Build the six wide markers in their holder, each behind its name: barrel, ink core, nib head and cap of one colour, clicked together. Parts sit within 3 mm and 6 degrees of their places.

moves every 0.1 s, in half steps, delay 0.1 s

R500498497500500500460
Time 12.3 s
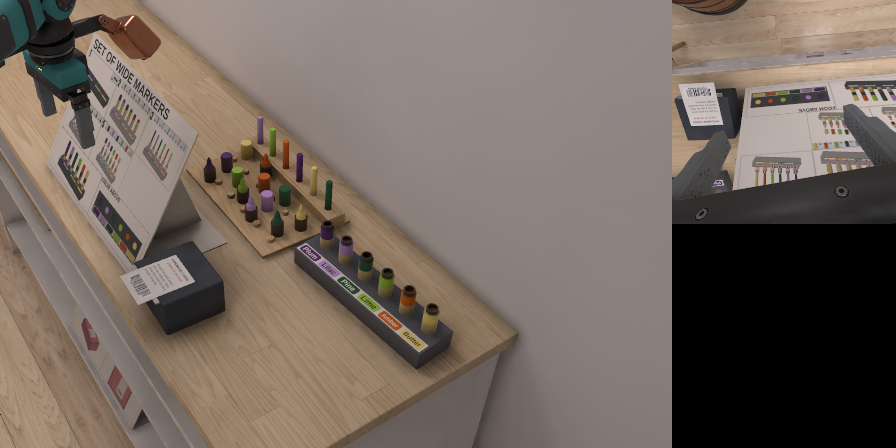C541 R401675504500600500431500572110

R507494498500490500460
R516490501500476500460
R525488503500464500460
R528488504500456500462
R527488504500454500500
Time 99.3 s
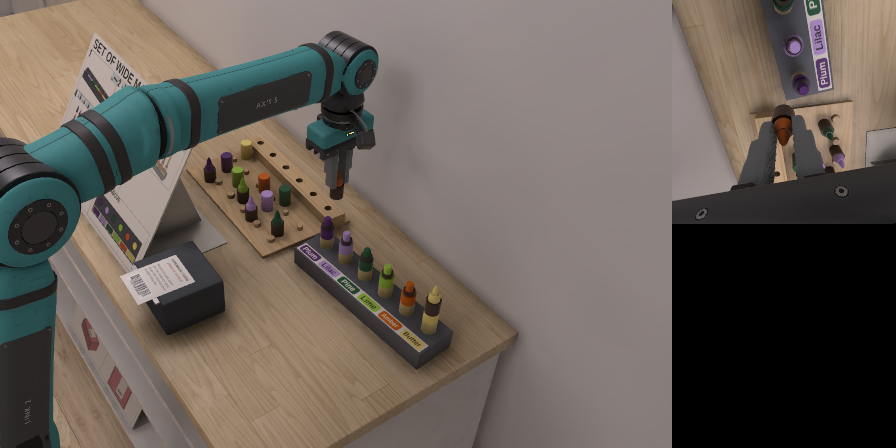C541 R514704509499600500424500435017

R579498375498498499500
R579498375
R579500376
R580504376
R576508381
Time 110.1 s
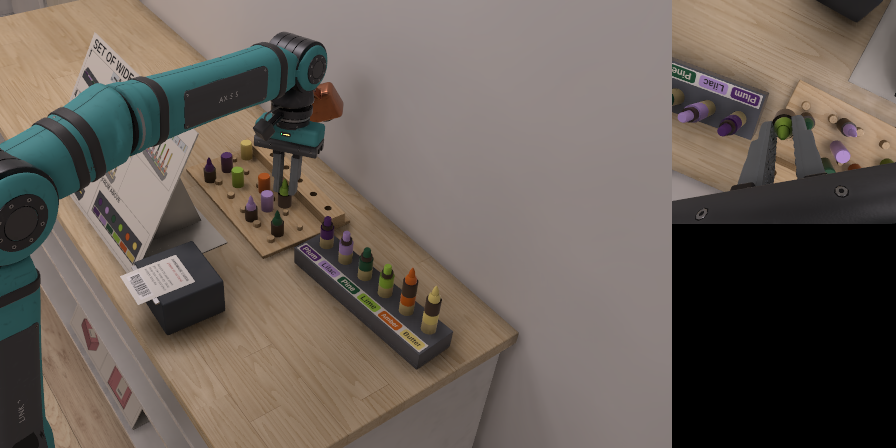C541 R490708510496598480402500522017

R557484441500452500500
R559484441500454500500
R563484443500454500500
R565484443500454500500
R569484441500452498500
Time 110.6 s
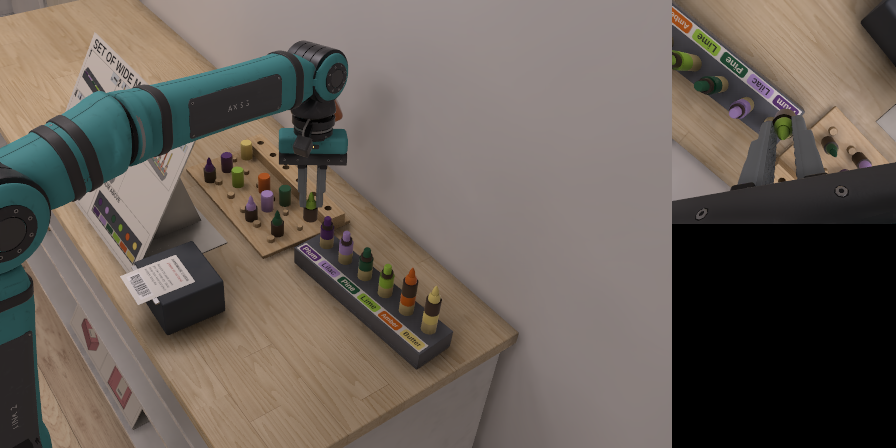C541 R502705498502598480401499489017

R572484441500452498500
R578486439501452498500
R585488437498454499500
R596494433498456499500
R602502433498462499500
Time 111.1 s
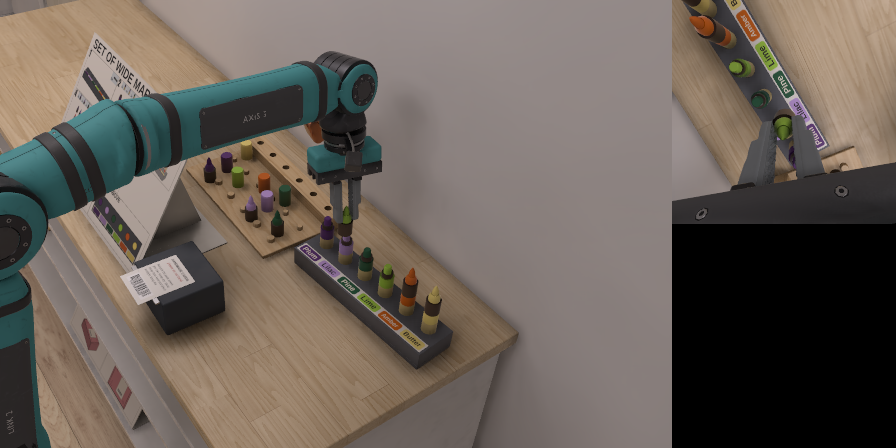C541 R518703486508598482410500457017

R588518445500474500500
R564528460
R536526477
hold
hold
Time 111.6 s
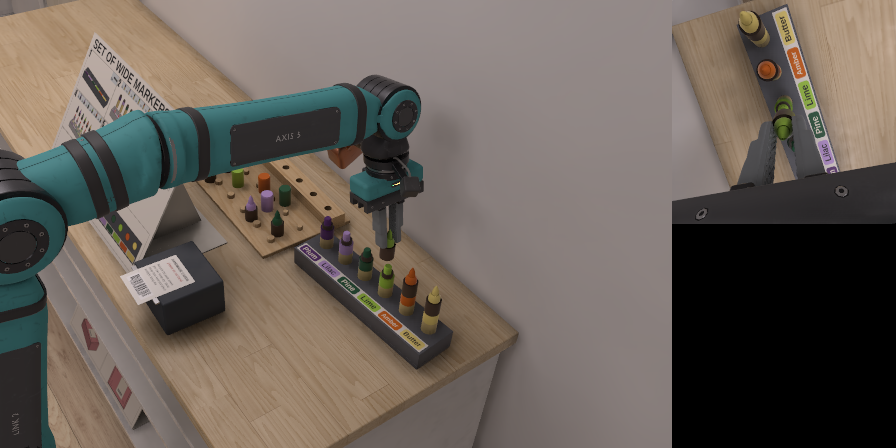C541 R532707478511598483417499444017

hold
hold
R498512499
R498524499502500501500
R498534499
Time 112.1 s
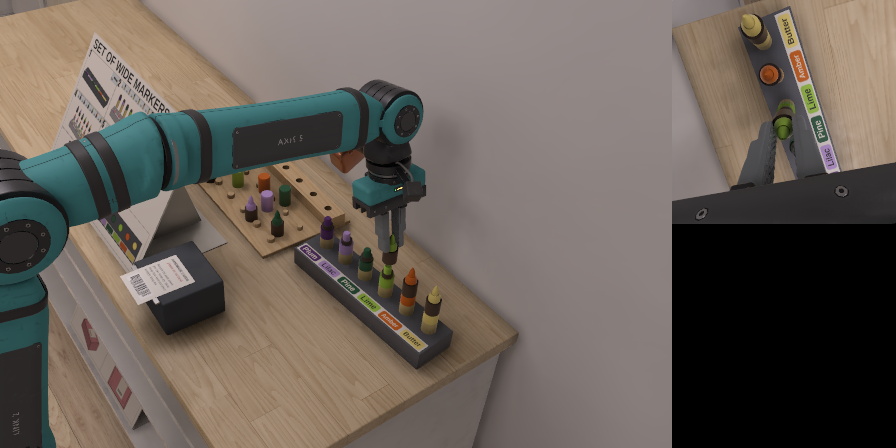C541 R533709477511598483417500444017

R498532499
R497528500
R497526500
R497524500
R498524499
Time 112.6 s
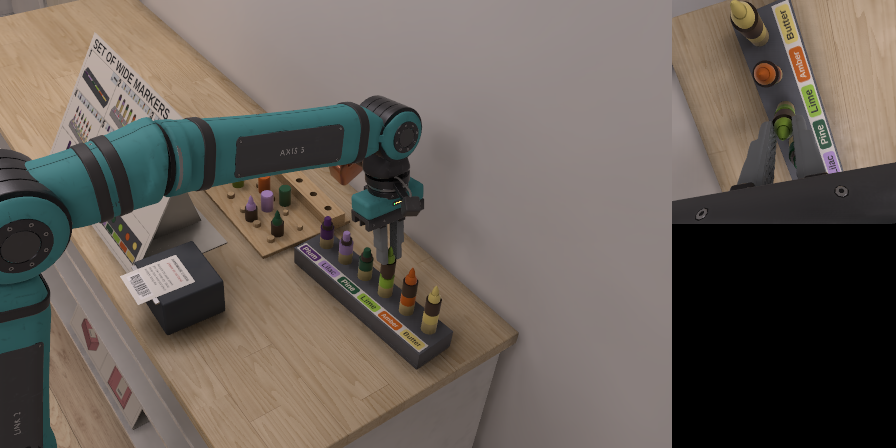C541 R532715477510598484417500444017

R500526497
R500530497
R500528497
hold
hold
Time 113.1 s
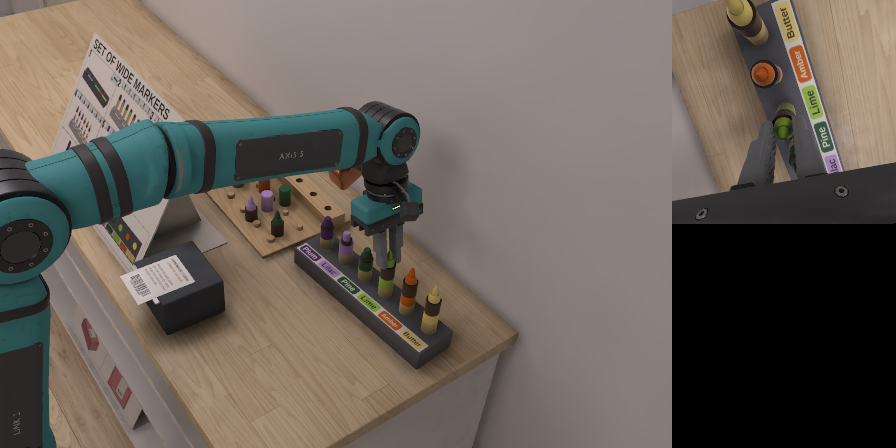C541 R532717477511598484417500444017

R498508499
R498498499499500502521
R498496499
hold
hold
hold
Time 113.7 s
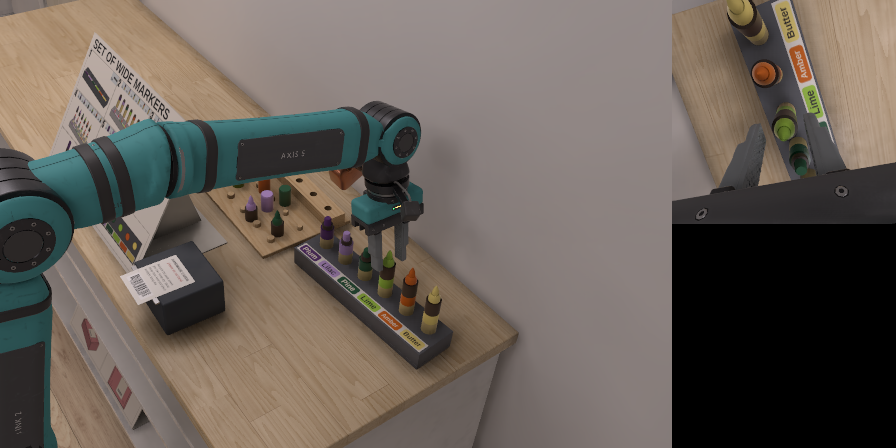C541 R533717477510598483417499444038

hold
hold
R496478502
R488460508501500498500
R467454527503500500500
R445462548504500501500
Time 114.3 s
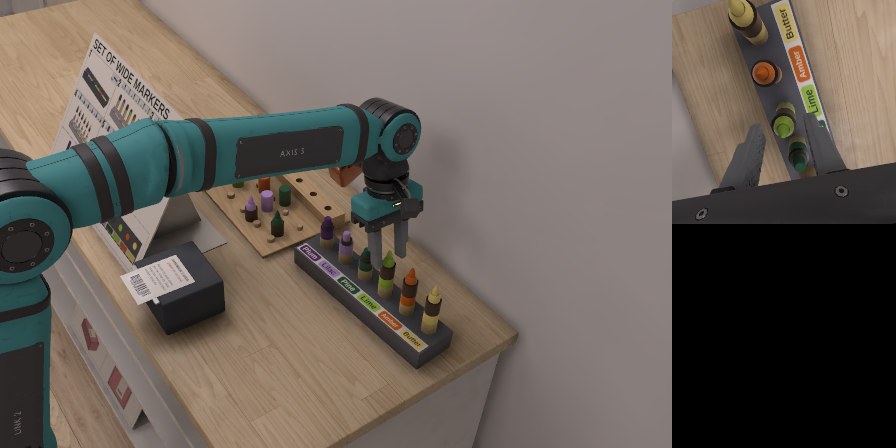C541 R532713478511598484417500444038

R423480569507500504500
R408496582509502505500
R400506589512502507500
R397512592511502509500
R398516593513500510500
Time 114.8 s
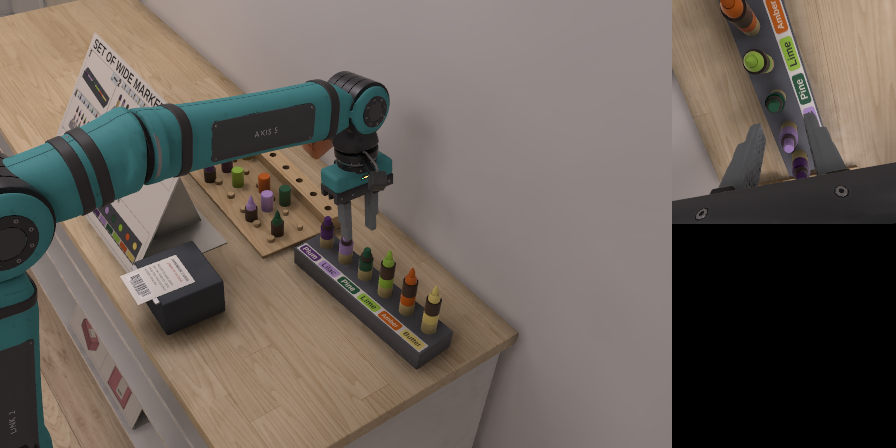C541 R516711492508599489417500445038

R397518593513500510500
R398520591513500510500
R397522591513502509500
R401530587511502508500
R407538581
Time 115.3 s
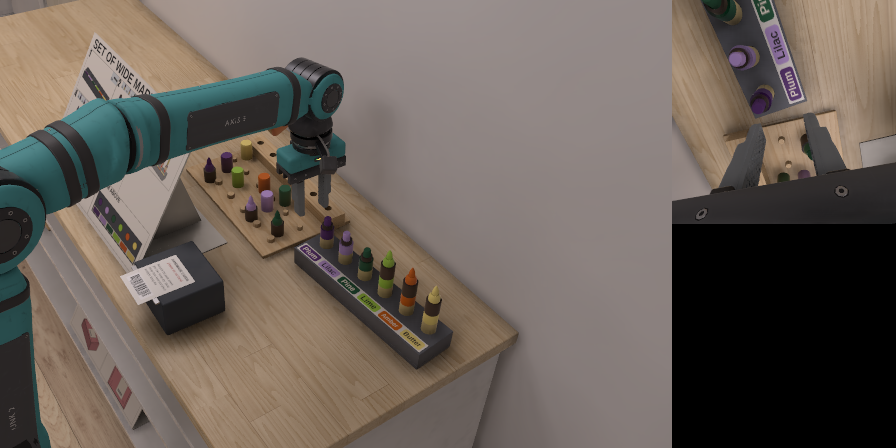C541 R496715511502600496416500445038

R429546563507500504500
R451548542
R475536520
R488520507
hold
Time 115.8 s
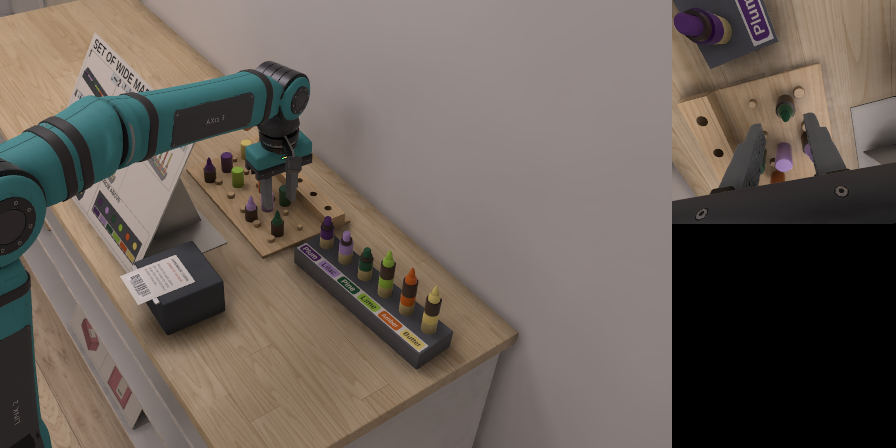C541 R484724522500600499416500445038

hold
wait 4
R502498497
hold
hold
R499496497
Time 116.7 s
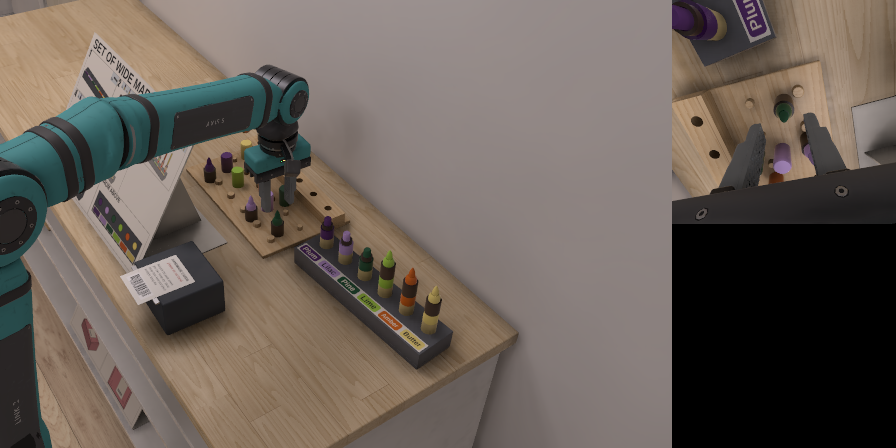C541 R484724522500600500416500445038

hold
hold
R498522499
R498546499
R498564499
R498564499
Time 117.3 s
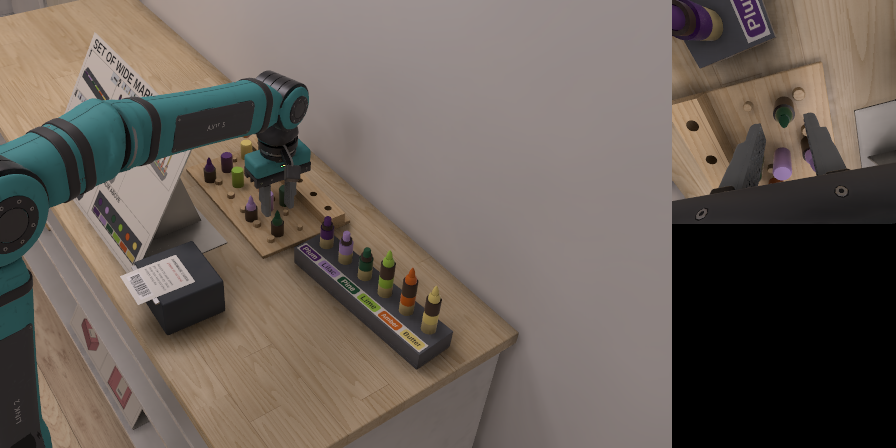C541 R484730522500600500416500445038

R498556496
R499544497501500498500
R499528497
hold
hold
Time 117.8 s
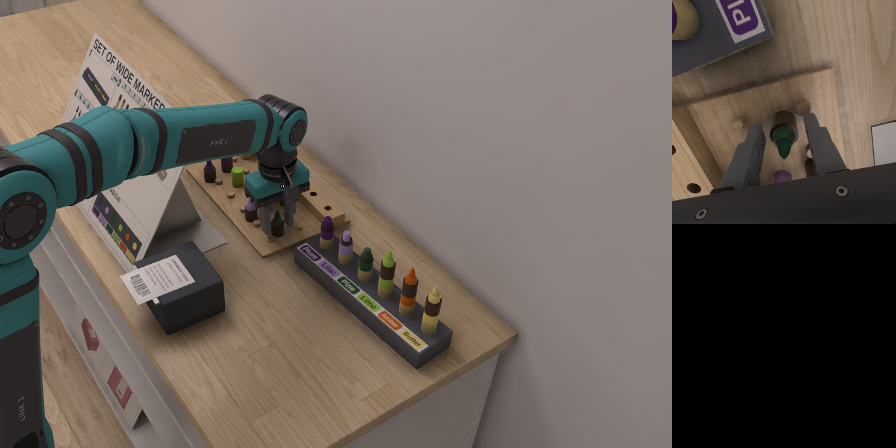C541 R484739522500600500416500445038

R499498497500500500462
hold
hold
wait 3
R499466497
R503434495
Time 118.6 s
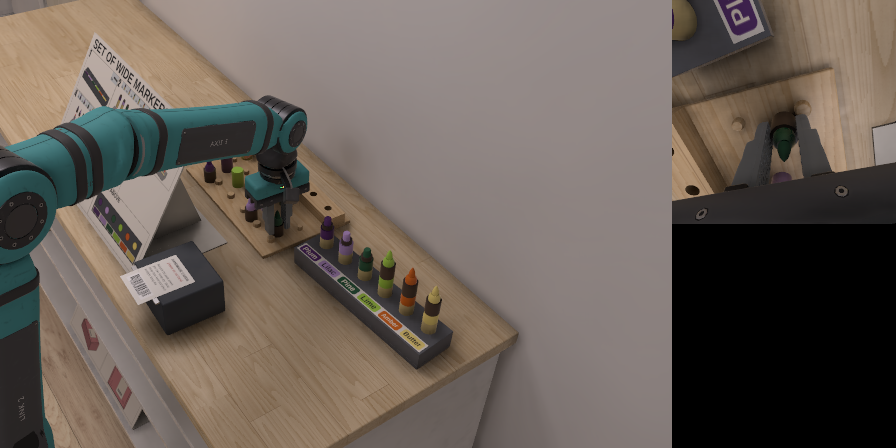C541 R484739522500600500416500445024

R515396484
R531378470
R553380451500498500500
R573396436500496500500
R590420421500494500500
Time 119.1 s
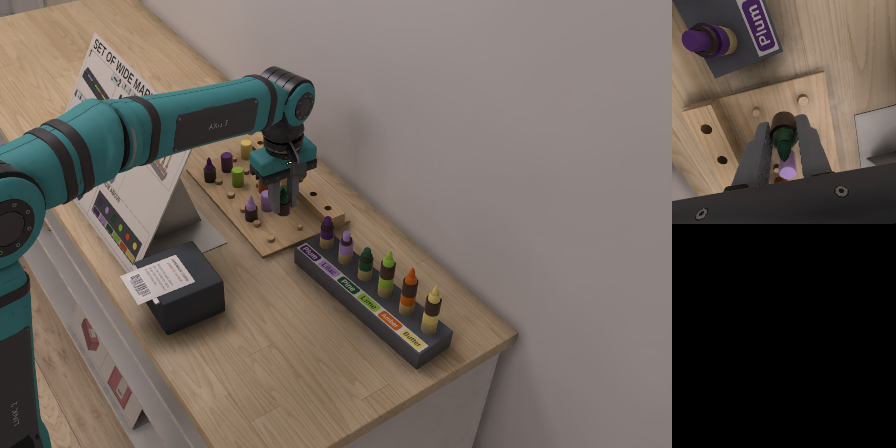C541 R489719517500600500417500445024

R601440409500492500500
R607456403500492500500
R610466401498492499500
R609478401498492499500
R604492407
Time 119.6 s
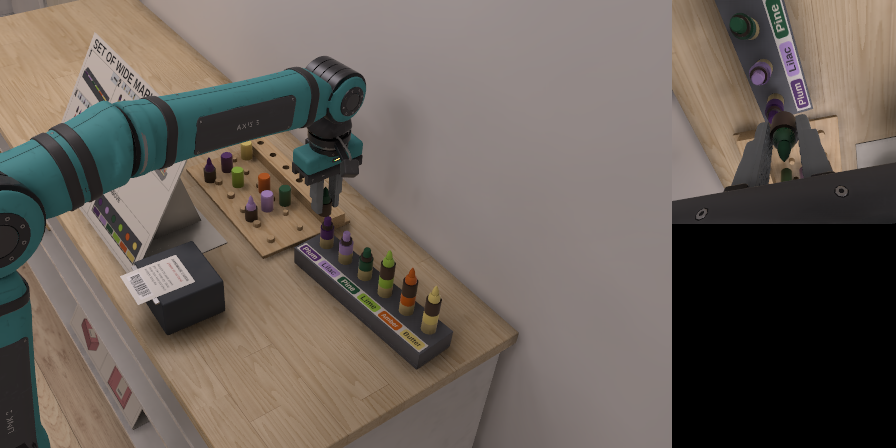C541 R510708499499600501420500440024

R583512425498496499500
R558528446
R532528471
hold
R504504495
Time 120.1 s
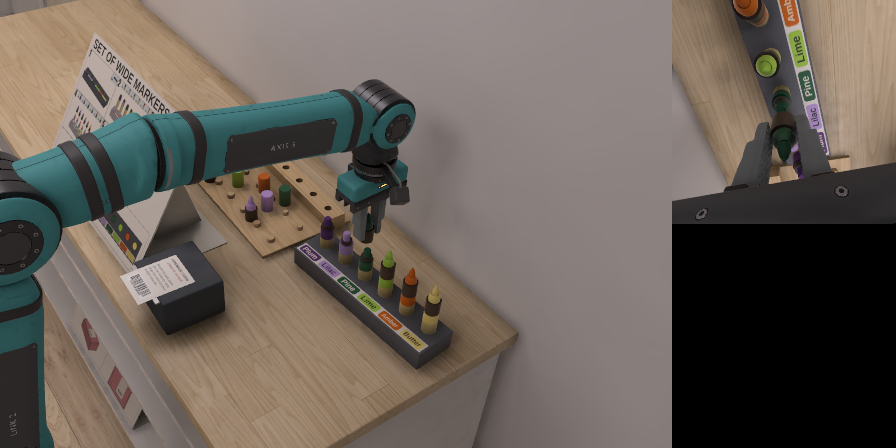C541 R524711487500600500421500439024

hold
hold
R498498499
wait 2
R497498500
hold
R497498500
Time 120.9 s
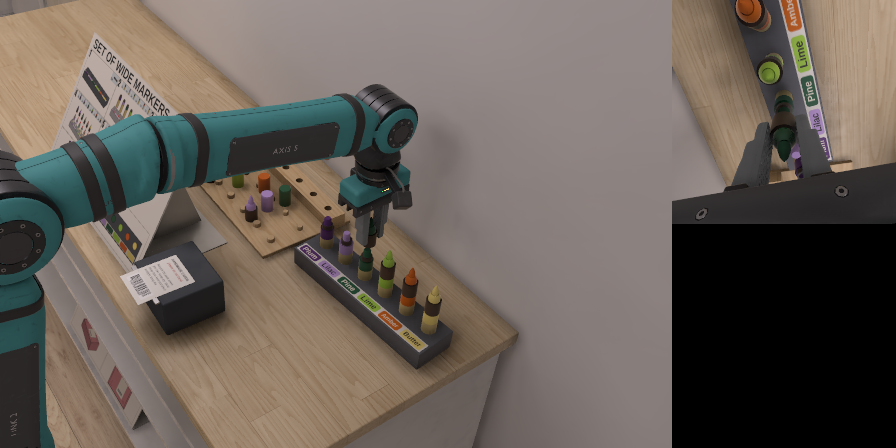C541 R524712487500600500421500439024

hold
hold
R498512499
R498526499
R498534499
R498532499
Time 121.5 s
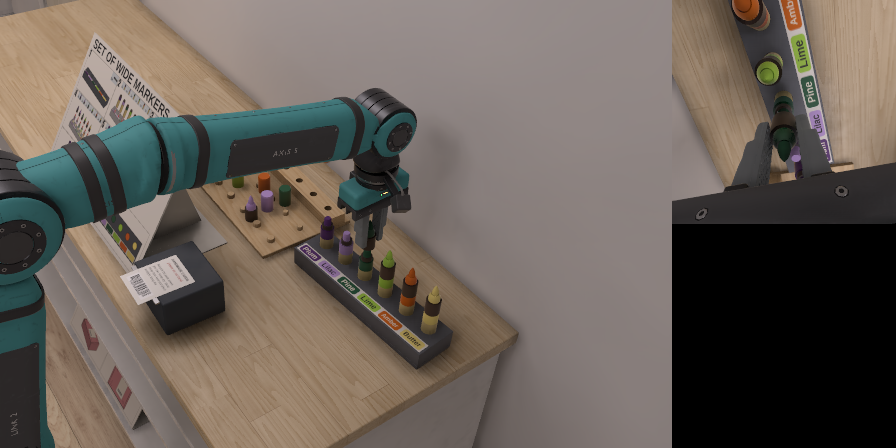C541 R524715487500600500421500439024

R498528499
R497526498
R498524499
R498522499
R498526499
